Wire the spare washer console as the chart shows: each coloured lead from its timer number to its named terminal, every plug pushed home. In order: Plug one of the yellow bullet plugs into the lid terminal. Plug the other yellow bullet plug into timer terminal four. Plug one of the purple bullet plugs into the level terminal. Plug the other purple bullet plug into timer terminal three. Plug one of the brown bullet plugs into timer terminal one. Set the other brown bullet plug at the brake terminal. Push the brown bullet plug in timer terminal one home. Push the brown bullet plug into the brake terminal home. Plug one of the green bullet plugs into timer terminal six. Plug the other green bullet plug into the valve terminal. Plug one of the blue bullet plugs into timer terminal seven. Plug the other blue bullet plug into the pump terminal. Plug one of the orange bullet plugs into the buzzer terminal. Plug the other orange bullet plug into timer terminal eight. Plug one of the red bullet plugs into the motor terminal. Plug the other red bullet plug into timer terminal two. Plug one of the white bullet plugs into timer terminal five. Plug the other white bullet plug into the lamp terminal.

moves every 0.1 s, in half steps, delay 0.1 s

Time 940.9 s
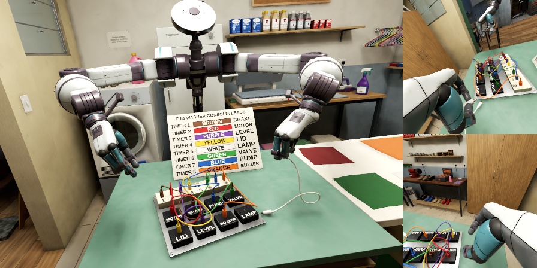C521 R443580397550586505511500401017t521532653i523584655m509554593e348524515 L561583414490599510573500568000t524457633i527430635m509444579e632522527

R597500525 L520386495506492506500e502456502
R611502530 L520386495506492506500e498456500
R616504532 L520390495508492506500e494456498
R618500532 L516388495506494506500e492454496
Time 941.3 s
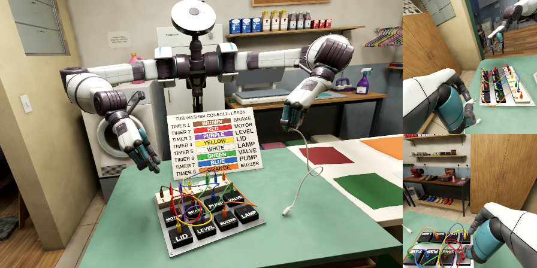C521 R461580402550586506511500401017t521532653i523584655m509554593e352523510 L565562413486598514569500572000t524457633i527430635m509444579e632515527

R616504532 L516390497506494506500e492456496
R616506532 L518388499508492506500e490458495
R618504532 L520386499508490506500e488456495
R618504532 L520388503508490508500e488456497
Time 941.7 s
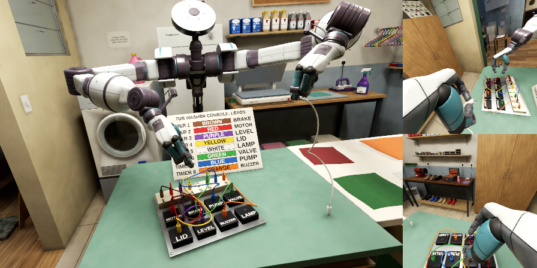C521 R486581409550586506511500401017t521532653i523584655m509554593e363523500 L569538413480597517565500576000t524457633i527430635m508444579e631505527

R618510534 L520392509507490510500e492460502
R616514532 L521390515507488510500e496458508
R616518532 L522402531509484513500e511466523
R614520532 L521424557513480519500e537482550
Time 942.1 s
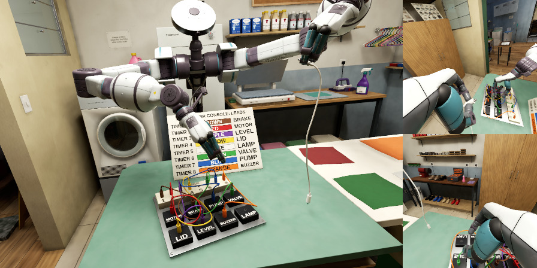C521 R512583416550586506511500401017t521532653i523584655m509554593e378525490 L573513414472594520559500581000t524457633i527430635m509444579e629496527

R614528532 L522466577513478523500e562512573
R614534532 L519518585513478525500e575536592
R611542530 L516558575509482521500e569548590
R599562527 L510590547505490512500e549552565
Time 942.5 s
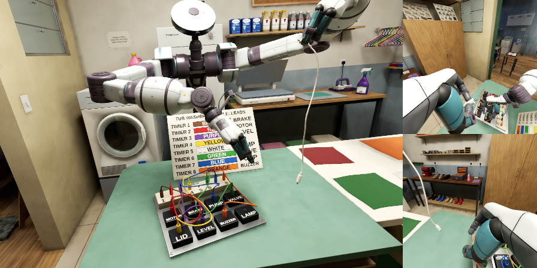C521 R537589423550586506511500401017t521532653i523584655m509554593e397530482 L576505429455586523545500589000t524457633i527430635m509444579e641497542

R577582522 L501594518504496506500e528544538
R542594508 L496576502e513528517
R512590501 L496550498
R500562500 L496526500
